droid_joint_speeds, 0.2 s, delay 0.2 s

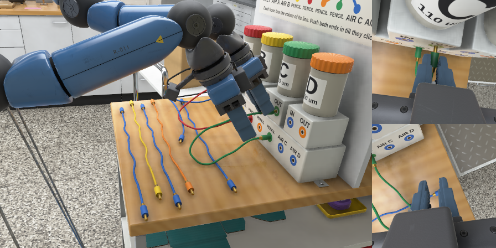R joints -4 1 109 -9 -80 17, 549 -222 139, 51 -13 -85, -24 -97 0, 17. L joints -30 30 65 -2 -60 34, 655 -106 125, 51 -25 -82, -1 -96 29, 11. Torso joints 831. Base. Camera 286 -693 415, 26 85 -46, 96 -27 5

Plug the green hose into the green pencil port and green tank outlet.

[0.00, 0.02, -0.04, 0.00, 0.01, 0.00, 0.82, 0.04, 0.14, -0.24, 0.03, 0.09, -0.04, 1.00, 0.000, -0.002, 0.000, 0.00]
